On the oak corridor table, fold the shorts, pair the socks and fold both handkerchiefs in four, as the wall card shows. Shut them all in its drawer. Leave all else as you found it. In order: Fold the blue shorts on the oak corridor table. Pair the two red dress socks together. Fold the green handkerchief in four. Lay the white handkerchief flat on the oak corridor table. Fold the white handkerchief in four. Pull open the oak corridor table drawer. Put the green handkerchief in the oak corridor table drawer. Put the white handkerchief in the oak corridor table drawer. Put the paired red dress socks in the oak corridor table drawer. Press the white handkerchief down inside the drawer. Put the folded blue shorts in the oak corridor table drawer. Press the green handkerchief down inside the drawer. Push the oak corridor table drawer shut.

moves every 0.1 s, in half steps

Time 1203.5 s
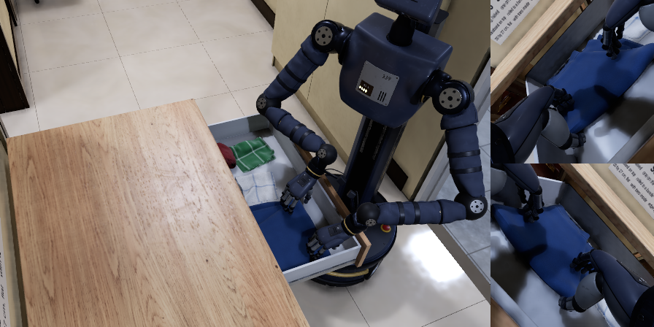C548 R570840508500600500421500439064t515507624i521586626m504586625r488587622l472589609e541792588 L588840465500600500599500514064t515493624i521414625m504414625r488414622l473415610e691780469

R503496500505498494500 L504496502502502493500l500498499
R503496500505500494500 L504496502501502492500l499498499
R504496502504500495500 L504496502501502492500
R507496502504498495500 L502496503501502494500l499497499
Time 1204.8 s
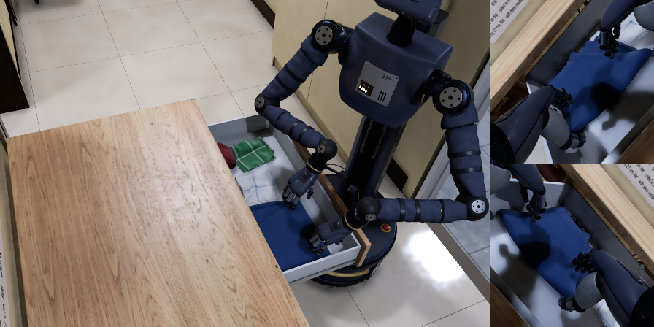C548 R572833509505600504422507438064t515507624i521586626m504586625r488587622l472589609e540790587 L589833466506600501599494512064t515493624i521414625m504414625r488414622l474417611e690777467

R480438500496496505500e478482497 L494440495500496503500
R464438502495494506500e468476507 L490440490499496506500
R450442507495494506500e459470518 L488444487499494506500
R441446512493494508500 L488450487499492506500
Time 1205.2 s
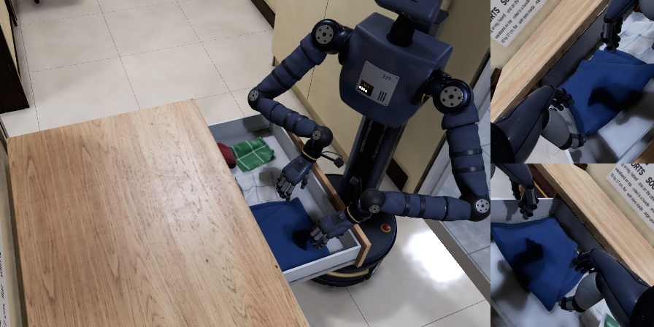C548 R563820509500600500424500435064t515507624i521586626m504586625r488587622l472589609e533785588 L587821463503600500599497516064t515493624i521414625m504414625r488414622l474417611e690774464

R438450514493494508500 L490454487499494506500
R443452518496494505500 L494458489499494506500
R448454521498494504500 L500460490498494504500
R448456524498494501500 L502462489498494504500
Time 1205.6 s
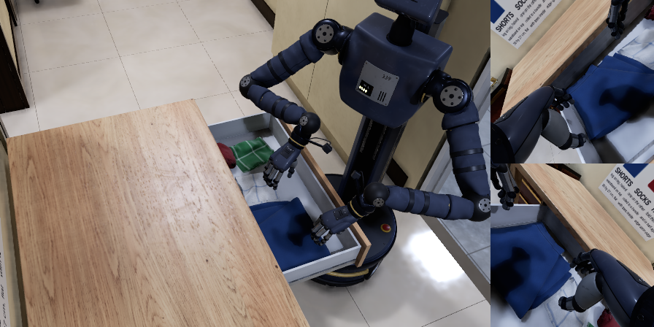C548 R551810513497600497428495431064t515507624i521586626m504586625r488587622l472589609e525778596 L586812461499600499598501520064t515493624i521414625m504414625r488414622l474417611e690772462

R446456528498494501500e462454549 L502462489498496504500
R446458531498494501500e464450555 L501464492500496503500e504482489
R446460535498494501500e470448560 L501464492501494504500
R446462538498494501500e473446568 L503468490501494504500
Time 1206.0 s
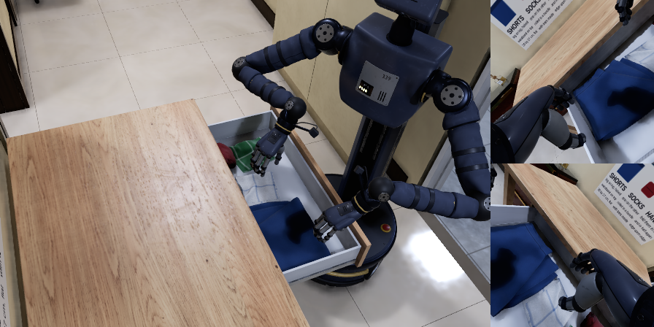C548 R539801520496600496431494428064t515507624i521586626m504586625r488587622l472589609e518768608 L586804459496600499597504524064t515493624i521414625m504414625r488414622l474417611e691769461

R445464544498496501500 L504470489498494504500
R445466546498496501500 L504470489498494504500
R444468549498494501500 L504474489500494503500
R450472547498494501500 L504478489500496503500
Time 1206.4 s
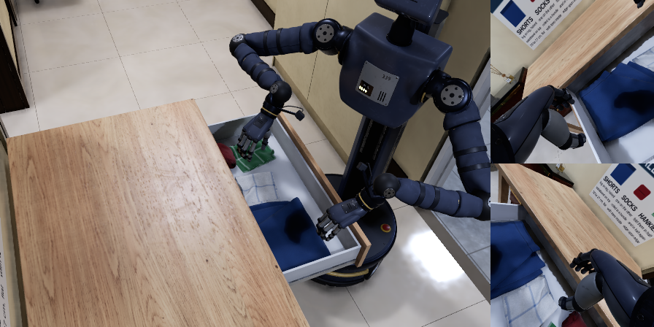C548 R527794530495600494434492425064t515507624i521586626m504586625r488587622l472589609e514755624 L587798456493600498596507528064t515493624i521414625m504414625r488414622l474417611e692767460

R457478542498496501500 L504482492500496503500
R468484534498498501500 L502488493
R478488524498498501500 L502494496498498501500
R487496512 L500496497
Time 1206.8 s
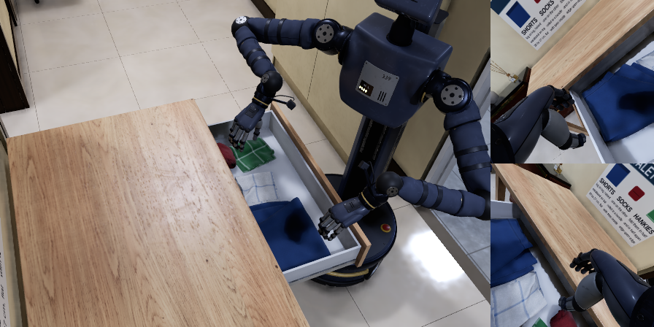C548 R521791537494600493435491424064t515507624i521586626m504586625r488587622l472589609e515744636 L587796455492600497595509530064t515493624i521414625m504414625r488414622l474417611e693766459

hold
R500500500
hold
B499500499
B494500492
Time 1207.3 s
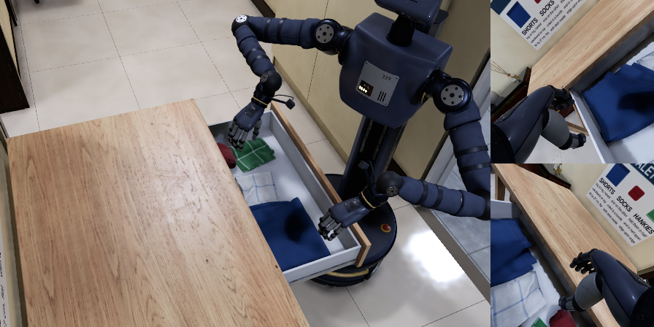C548 R521791537494600493435491424064t515507624i521586626m504586625r488587622l472589609e516743637 L587796455492600497595509530064t515493624i521414625m504414625r488414622l474417611e693766459

B485500478
R501498504 B474501462
R502498509 L502496506 B464502448
L501496507 B457502439
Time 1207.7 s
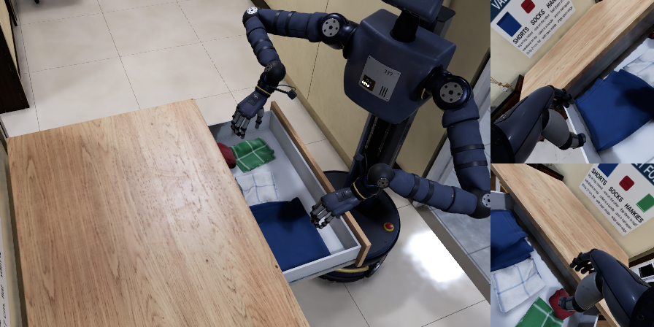C548 R524791557494600494428491431064t515507624i521586626m504586625r488587622l472589609e529743657 L582796468492600498598508520064t515493624i521414625m504414625r488414622l474417611e688766462

B452503433
R501498501 B449503428
B449503427
B452503432
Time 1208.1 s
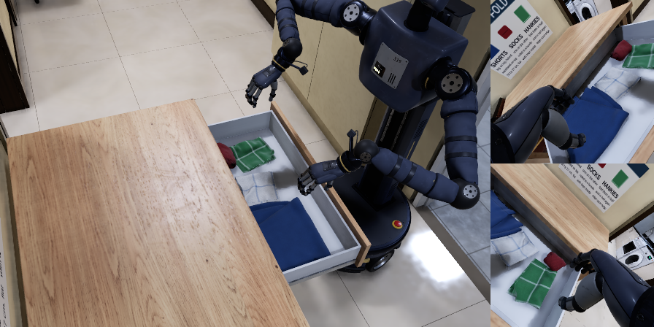C548 R538791597493600495415491448064t515507624i521586626m504586625r488587622l472589609e564742694 L576796498491600500600508499064t515493624i521414625m504414625r488414622l474417611e678766470

R501500498 B457503439
B464502450
B474501465
R498500495 B485501480
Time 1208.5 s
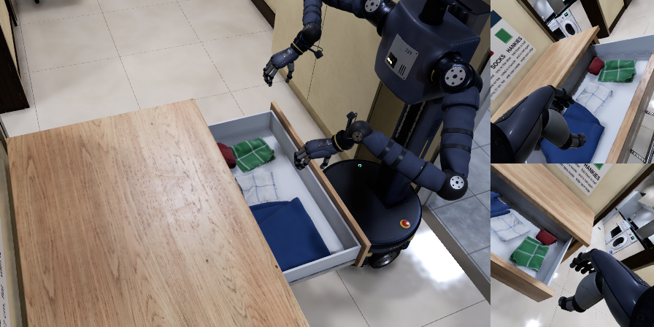C548 R554791624492600496408491462064t515507624i521586626m504586625r488587622l472589609e594742715 L576795521491600501598509484064t515493624i521414625m504414625r488414622l474417611e672766476

R496502494 L498504495
L498504495
hold
hold
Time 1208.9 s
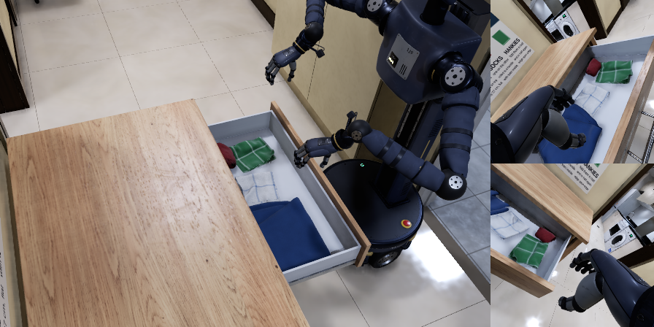C548 R554791625492600496408491463064t515507624i521586626m504586625r488587622l472589609e596743717 L576796522492600501598508483064t515493624i521414625m504414625r488414622l474417611e672766477

R502498501
hold
hold
R487502485501506498500t500502500i500499500m500497500r500498500l500497500 B500500500
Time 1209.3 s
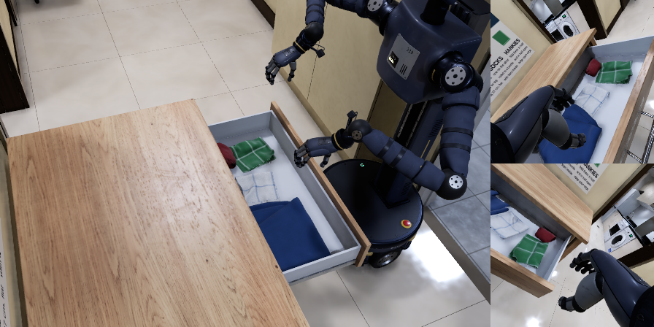C548 R554791625492600496408491463064t515507624i521586626m504586625r488587622l472589609e596743716 L576796522491600501598509483064t515493624i521414625m504414625r488414622l474417611e672766477

R475502468501512498500t500511500i500491500m500489500r500489500l500488500
R463506451502516496500t500512500i500490500m500488500r500488500l500487500
R458512444502520496500t500511500i500490500m500488500r500488500l500488500
R462516442502522496500t500509500i500494500m500495500r500495500l500495500
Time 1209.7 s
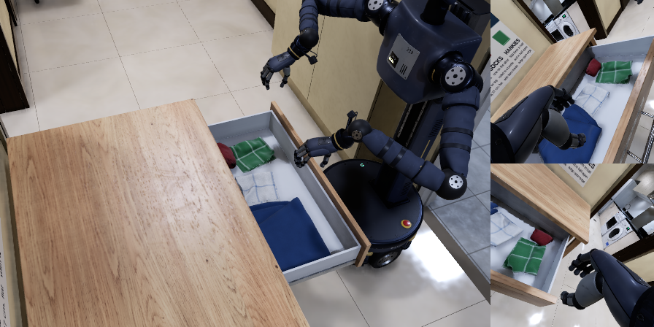C548 R547792616494600498404494473042t515518624i521576626m504574625r488575622l472575609e587754704 L576796522491600501598509483064t515493624i521414625m504414625r488414622l474417611e672766477

R467520444502522496500t500503500i500493500m500496500r500495500l500497500
R472522447502522496500t500503500
R476526448502522496500t500502499i500497499
R480534448500522496500t500508498i500495498m500497499
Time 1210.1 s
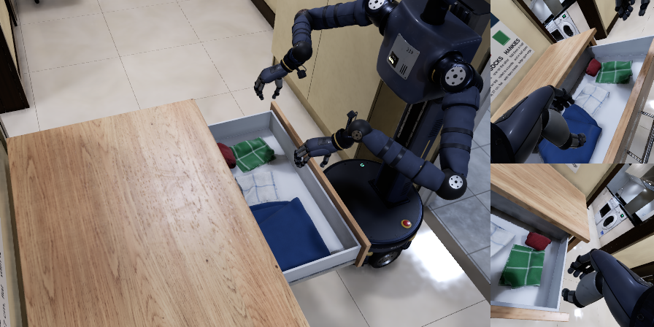C548 R541797605497600500401497489032t515523624i521569626m504570625r488570622l472572609e580764687 L576796522491600501598509483064t515493624i521414625m504414625r488414622l474417611e672766477

R485542448500524496500t500501500i500500499m500499500e484530428
R487550449500524496500i500501501e489528430
R489554450500524496500i500502501
R492560456499524493500
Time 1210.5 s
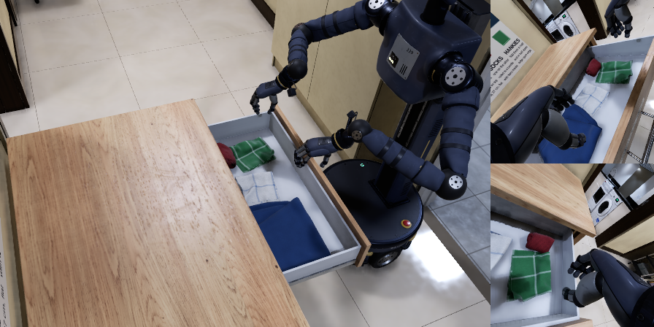C548 R538808594502600500400502507029t515525624i521569626m504569625r488570622l472572609e577770671 L576796522491600501598509483064t515493624i521414625m504414625r488414622l474417611e672766477

R495562460499522493500
R499560466500520496500
R500560471499518497500
R503564475499516497500
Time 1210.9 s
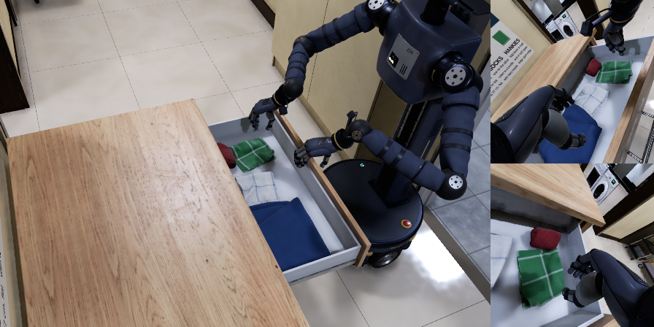C548 R538821586506600499403506522030t515525624i521569625m504569625r488570622l472572609e579777660 L576796522491600501598509483064t515493624i521414625m504414625r488414622l474417611e672766477

R501564479499514497500
R502560483499512497500e511514472
R504552487499510497500
R503540490498506499500
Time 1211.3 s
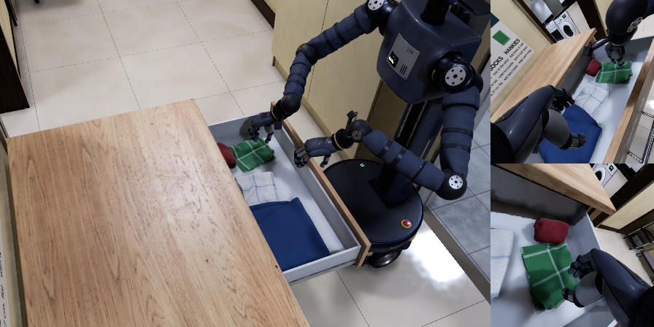C548 R538834582508600498405508531030t515525624i521569625m504569625r488570622l472572609e582780653 L576796522491600501598509483064t515493624i521414625m504414625r488414622l474417611e672766477

R503528495498504499500
R501514498
hold
hold
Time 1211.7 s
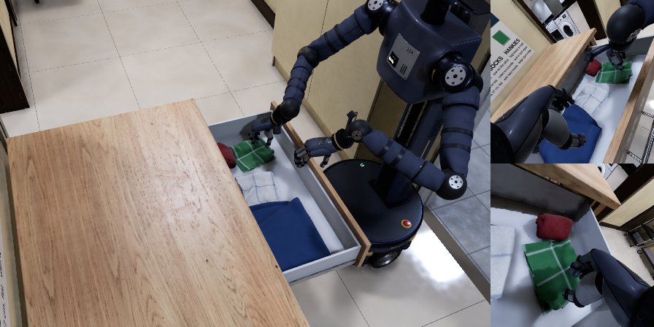C548 R538837581509600497406509533030t515525624i521569625m504569625r488570622l472572609e583782652 L576796522491600501598509483064t515493624i521414625m504414625r488414622l474417611e672766477

hold
R500506500
R503514499
R503522499
R504524497
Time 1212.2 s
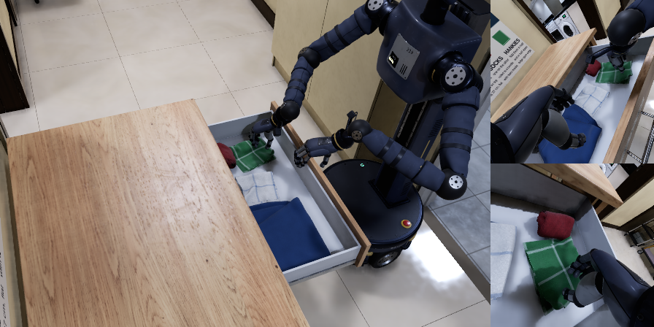C548 R539840581509600497406509533030t515525624i521569625m504569625r488570622l472572609e584783651 L576796522491600501598509483064t515493624i521414625m504414625r488414622l474417611e672766477

R504522497
R504520497
R503516499
R503512499
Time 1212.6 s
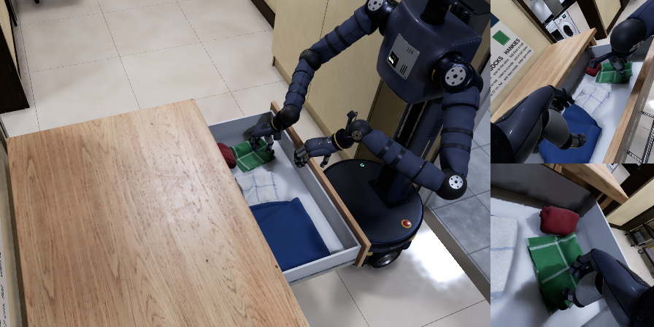C548 R539845581509600497406509533030t515525624i521569625m504569625r488570622l472572609e586784650 L576796522491600501598509483064t515493624i521414625m504414625r488414622l474417611e672766477

hold
hold
hold
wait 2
R500500500499500497500t500496500i500504500m500505500r500504500l500503500
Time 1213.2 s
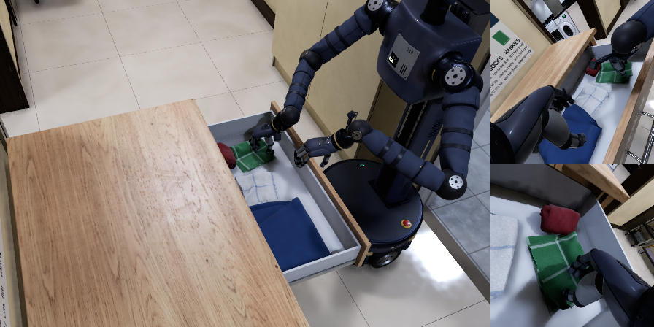C548 R540845581509600497406509533030t515524624i521569625m504569625r488570622l472572609e586784650 L576796522491600501598509483064t515493624i521414625m504414625r488414622l474417611e672766477

Rt500487500i500513500m500513500r500511500l501511500
R503500499t500480500i500520500m500519500r500520500l500519499
R505502498501502503500t500475500i500525500m500528500r500520501l500522496
R508502497t500481500i500516500m501531497r500518500l500516496
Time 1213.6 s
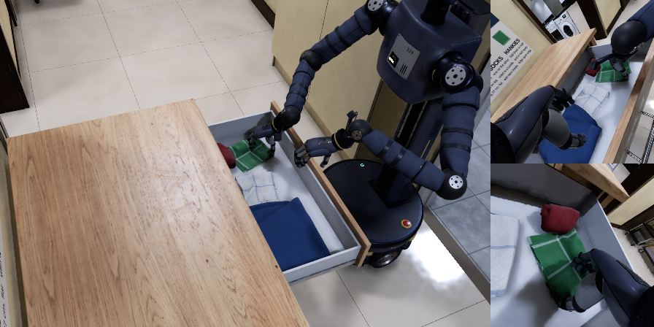C548 R540845580508600497406509534077t515501625i521594626m504592625r488592623l472595607e586784650 L576796522491600501598509483064t515493624i521414625m504414625r488414622l474417611e672766477

R508502497501500503500i500510500m501527497r500511499
R507504499501498503500m501518497
R507502499501500503500i500501500m500507499
R507502499501500503500m500500499
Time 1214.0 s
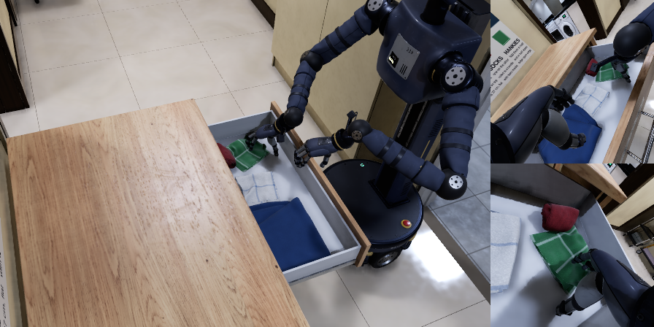C548 R542845580506600498406507534096t515494625i521600626m505614622r488600622l473598606e587785650 L576796522491600501598509483064t515493624i521414625m504414625r488414622l474417611e672766477

R506502496m500496501
R506500496501500503500i500499499m499490502
R507500499m499488503
R507500499
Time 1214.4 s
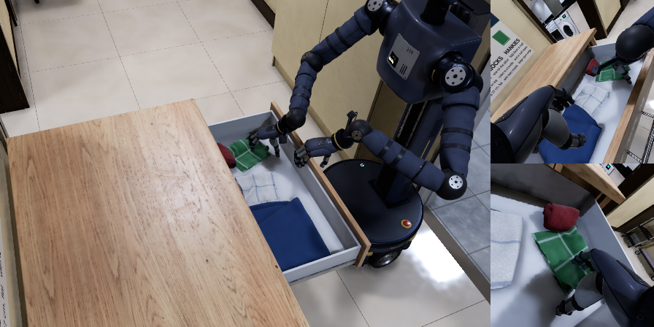C548 R543846579505600498406505533092t515494625i521598625m504603625r488600622l473598606e587785649 L576796522491600501598509483064t515493624i521414625m504414625r488414622l474417611e672766477

R505500498i500501500m500494501
R506500496
R508500497m500497501
R508500497
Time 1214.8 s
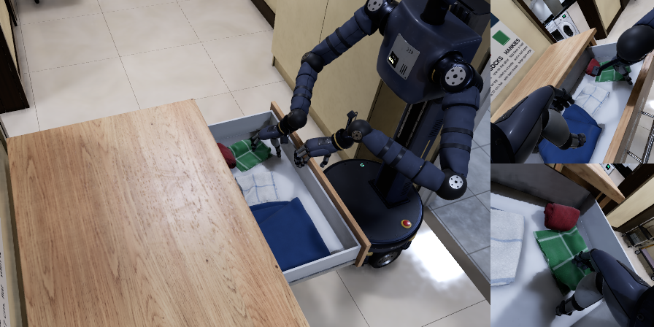C548 R545845579505600498406505533090t515494625i521599625m504599625r488600622l473598606e588786649 L576796522491600501598509483064t515493624i521414625m504414625r488414622l474417611e672766477

R507502499502500501500
R507502499
R508502497
R506500496
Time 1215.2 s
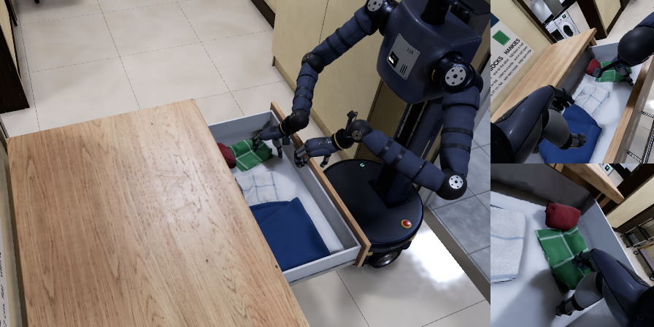C548 R546846578504600499406504533090t515494625i521599625m504599626r488600622l473598606e588786649 L576796522491600501598509483064t515493624i521414625m504414625r488414622l474417611e672766477

R505500498499500502500
R504500500m501499500
R503500499m501500499
hold
hold
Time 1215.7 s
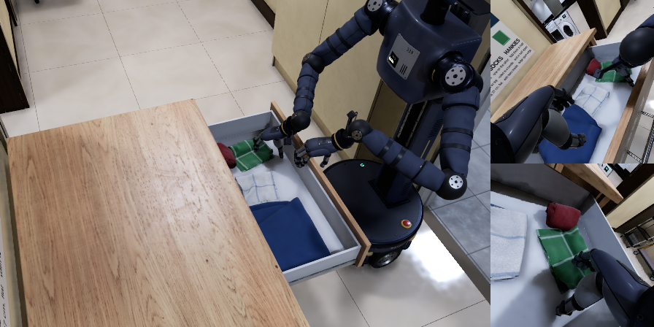C548 R547846578503600499406503533090t515494625i521599625m505599625r488600622l473598606e589787648 L576796522491600501598509483064t515493624i521414625m504414625r488414622l474417611e672766477

R500500500m499501500
hold
R500498500 L502500501t500494500i500504500m500504500r500504500l499496498
R499488502e489492504 L509500504502494505500t500486500i500512500m500512500r500512500l499504498
R497472501 L520500510501488512500i500512500m500512500r500512500
R493456501500496500500 L532502517501482516500t500497500i500501500m500501500r500505500
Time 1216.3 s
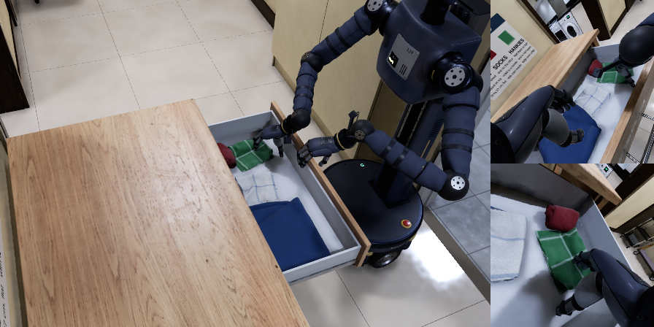C548 R546843578503600499406503533090t515494625i521599625m504599625r488600622l473598606e587785649 L578796523487599501598513487044t515482624i521424625m504423625r488423622l473421610e675767477

R489446504500494500500 L542504524501478521500t501488498i499506499m500502499r500504500l499504499
R483440507500490500500 L547508532500478522500t500498500i500503500m500504500
R480436508501488498500 L550512535499478521500m500505500l500503500
R477434511501486498500 L552518536499476520500t500498500i500502500m500501500
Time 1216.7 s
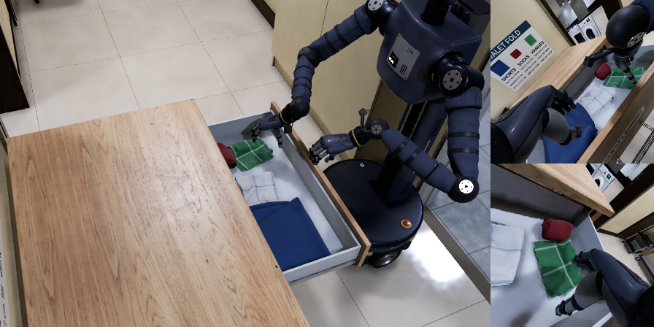C548 R543830579503600499404503527090t515494625i521599625m504599625r488600622l473598606e583782652 L587797529472596498596528503035t515478624i521427625m504427625r488427622l472425609e686773480

R478434514500486500500e474470527 L549522537499476520500t501485497i500508498m500503499
R482436520499484502500e475468534 L543524536498480519500t500498500i500502500m500502500
R486440524499482502500 L535528533496482518500t499506501i500498500m500501500
R492442531501480503500 L529534532495484515500t499510502i500495501
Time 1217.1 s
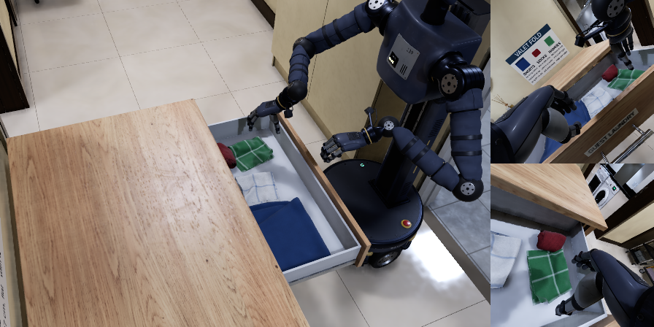C548 R539817583503600499401503515090t515494625i521599625m504599625r488600622l473598606e578775659 L596802536460591492590541517029t515473623i521430625m504429625r488427622l472425609e697783491

R495444538500478504500 L526544533497486512500
R499446544500476504500 L522552533497486512500e536532555
R501448549500476504500 L518556531497486512500e531530555
R501450549500478504500 L513558528495488511500e528528553
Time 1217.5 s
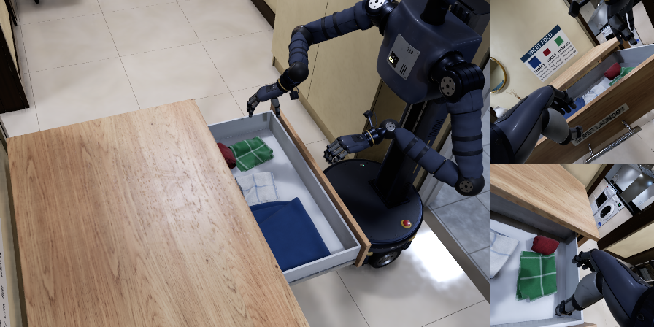C548 R539805592499600500400499498090t515494625i521599625m504599625r488600622l473598606e577769672 L600813542453587486583549525036t515479624i521428625m504428625r488427622l472425609e705791502

R503456550500478504500 L508560524495488511500e522524551
R506460552500478504500 L505560518498490508500
R509466555501480503500 L500558513499494506500
R512468557499480502500 L496556509498496504500
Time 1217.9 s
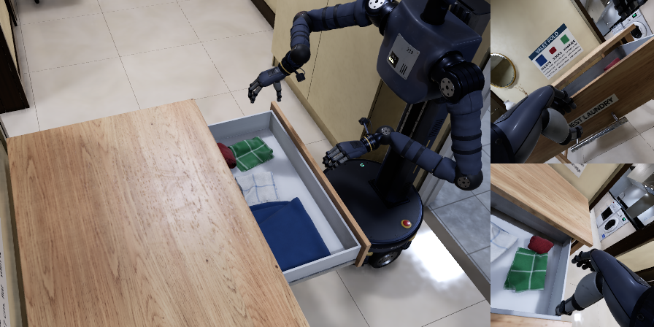C548 R540796604496600500402496482090t515494625i521599625m504599625r488600622l473598606e579762688 L601825546448583481578555530036t515479624i521428625m504428625r488427622l472425609e708795512

R517472557499482502500 L495558506
R519476553499484502500 L495554506499498502500
R517482548499486502500 L497546505498498504500
R513486537499488502500 L497536501499498502500e492506507
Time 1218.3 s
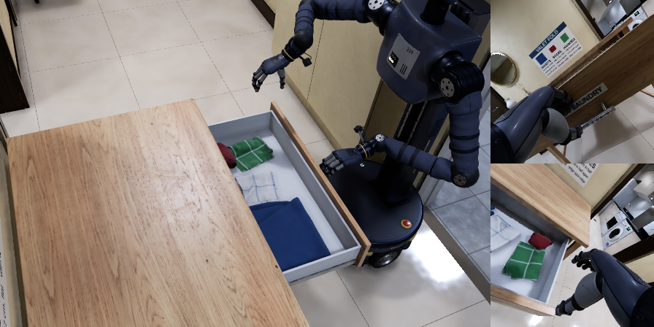C548 R544791615494600498405494470090t515494625i521599625m504599625r488600622l473598606e586754703 L600837548447582479576557531036t515479624i521428625m504428625r488427622l472425609e708797516

R512490526499492502500 L498526499500498500500
R507496512500496500500 L498512499
hold
L500500500
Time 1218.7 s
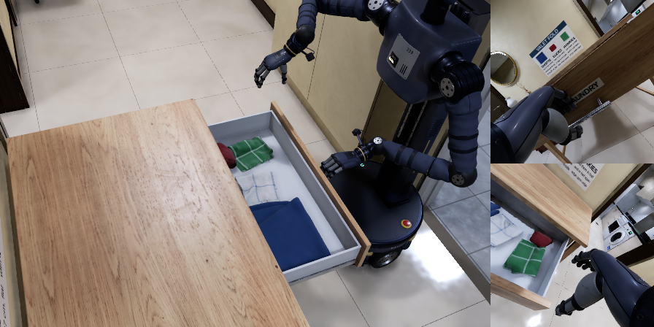C548 R545790618493600498406493467090t515494625i521599625m504599625r488600622l473598606e588751707 L600840548447582478576557531036t515479624i521428625m504428625r488427622l472425609e707798517

hold
hold
L496506498
L491512496
L487518494
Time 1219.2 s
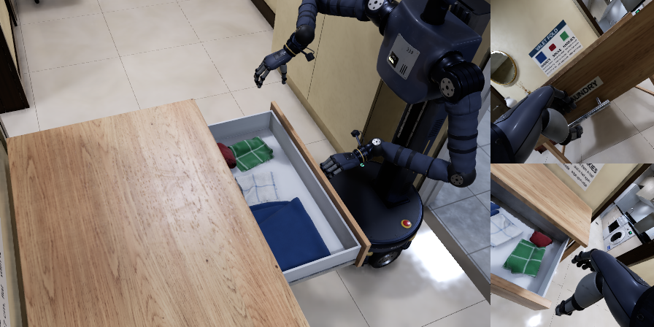C548 R545790618494600498406493467090t515494625i521599625m504599625r488600622l473598606e588751707 L599842547447582478576557531036t515479624i521428625m504428625r488427622l472425609e706798517

L486520493
L487520494
L487518494
L491514496
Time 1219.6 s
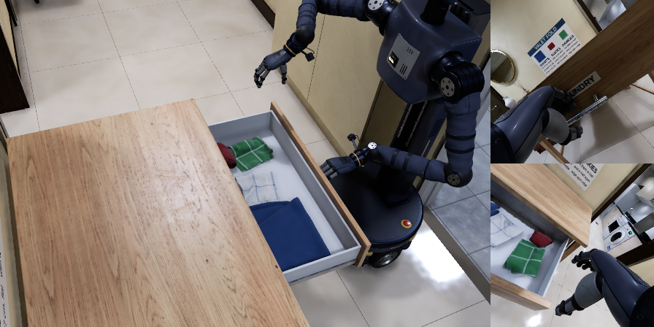C548 R545790618494600498406493467090t515494625i521599625m504599625r488600622l473598606e588751707 L596846546447582478576557531036t515479624i521428625m504428625r488427622l472425609e704799518

L495510497
hold
Lm500498501
hold
L498500499m500497501
L498500499500500500500t500495500i500504500m500503501r500504500l500505500
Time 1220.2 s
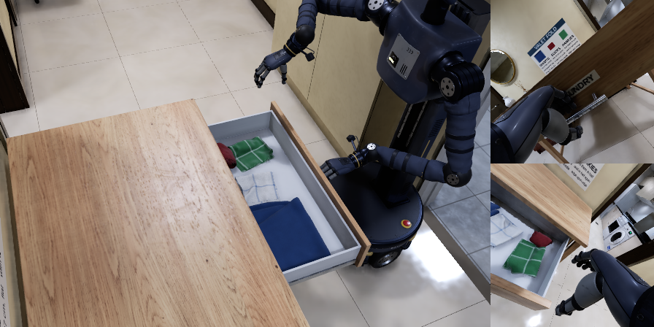C548 R545790618494600498406493467090t515494625i521599625m504599625r488600622l473598606e588751707 L596847546447582478576557531035t515479624i521428625m504429625r488428622l472425609e703799518

Lm500504500r500505500
L498502499t500495500i500504500m500505500r500505500l500505500
Lt500496500i500504500m500506500r500505500l500505500
Lt500496500i500504500m500505500r500505500l500505500
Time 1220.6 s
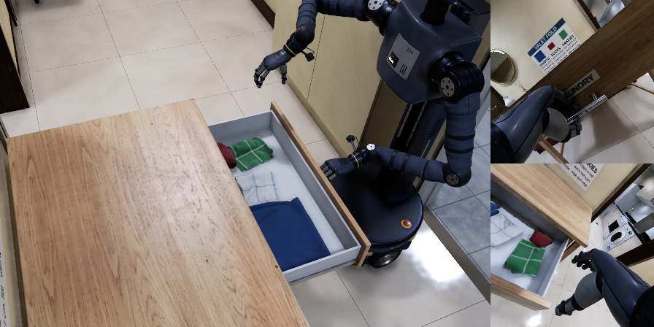C548 R545790618494600498406493467090t515494625i521599625m504599625r488600622l473598606e588751707 L595847546447582478576557531023t515472624i521433625m504436626r488434622l472433609e703799518

Lt500496500i500505500m500505500r500505500l500505500
Lt500496500i500505500m500506500r500505500l500505500
Lt500496500i500505500m500505500r500505500l500505500
Lt500496500i500505500m500506500r500505500l500505500
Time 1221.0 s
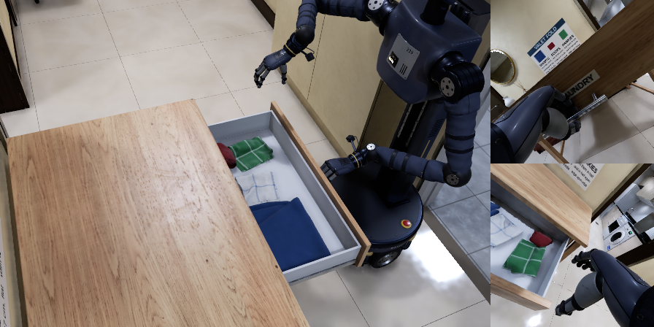C548 R545790618494600498406493467090t515494625i521599625m504599625r488600622l473598606e588751707 L595847546447582478576557531012t515468624i521439625m504442626r488441622l472439609e703799518

Lt500496500i500505500m500506500r500505500l500505500
Lt500495500i500505500m500506500r500505500l501505500
Lt500499500i500505500r500506500l501505500
Li500505500m500501499r500501500l500504500
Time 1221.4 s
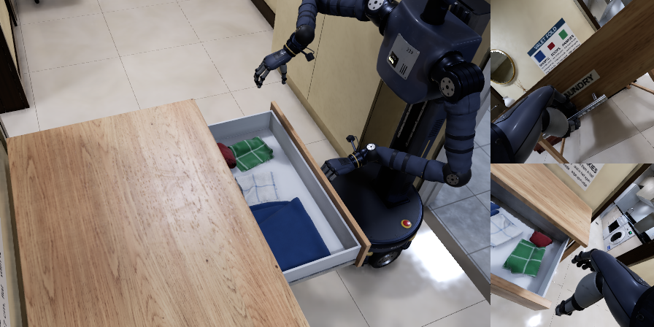C548 R545790618494600498406493467090t515494625i521599625m504599625r488600622l473598606e588751707 L595847546447582478576557531004t515466625i521445626m504448626r487445623l473445609e703799518

Lt500498499i500504500m500502499r500502499l500504500
Lt501485496i499505498m500504498r500503498l500505500
Lt503474490i499510495m501508497r500504498
Lt504467484i499515492m501510495r501505498l501502499
